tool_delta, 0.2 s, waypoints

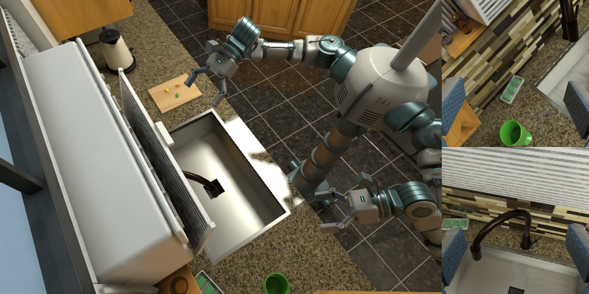R -63 588 491, -61 48 -64, -73 -2 68, 96. L 252 677 176, -91 42 -2, 18 43 88, 96. Base. Camera 2096, 0 88 48, 100 0 0

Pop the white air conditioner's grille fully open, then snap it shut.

R535481530491496506500 L500500499500500500500 B500500500
